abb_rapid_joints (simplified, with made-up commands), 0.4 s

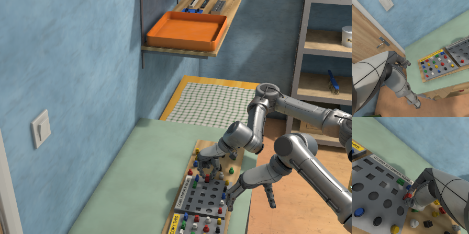R joints 79 59 -73 122 54 -87 94, 653 -172 53, 0 0 -100, 97 -23 0, 4, tips 16 35 134, 17 62 135, 7 49 68, -11 47 60. L joints 105 82 -67 106 -88 85 -131, 549 246 278, 0 0 -100, -100 0 0, 104, tips 9 10 133, 25 -112 135, 6 -113 135, -11 -113 131. Torso joints 502. Base. Camera 751 1284 1164, 2 -86 -50, -100 -2 1
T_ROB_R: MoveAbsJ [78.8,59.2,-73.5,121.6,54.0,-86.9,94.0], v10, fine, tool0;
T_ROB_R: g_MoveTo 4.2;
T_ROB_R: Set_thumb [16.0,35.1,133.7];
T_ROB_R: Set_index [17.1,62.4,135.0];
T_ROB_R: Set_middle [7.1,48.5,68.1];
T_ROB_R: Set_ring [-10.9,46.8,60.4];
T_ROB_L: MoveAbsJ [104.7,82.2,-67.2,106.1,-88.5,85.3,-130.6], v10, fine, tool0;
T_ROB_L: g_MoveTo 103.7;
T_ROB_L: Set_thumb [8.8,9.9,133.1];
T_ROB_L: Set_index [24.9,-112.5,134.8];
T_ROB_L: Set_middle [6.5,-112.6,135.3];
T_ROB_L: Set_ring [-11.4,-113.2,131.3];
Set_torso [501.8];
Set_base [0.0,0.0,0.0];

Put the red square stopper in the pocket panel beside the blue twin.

T_ROB_R: MoveAbsJ [77.7,58.8,-74.0,121.4,52.6,-86.4,94.3], v30, fine, tool0;
T_ROB_R: g_MoveTo 0.0;
T_ROB_R: Set_thumb [16.9,45.4,131.1];
T_ROB_R: Set_index [18.8,51.9,131.2];
T_ROB_R: Set_middle [7.1,48.5,68.0];
T_ROB_R: Set_ring [-10.9,46.9,60.4];
T_ROB_L: MoveAbsJ [104.7,82.2,-67.2,106.1,-88.5,85.3,-130.7], v10, fine, tool0;
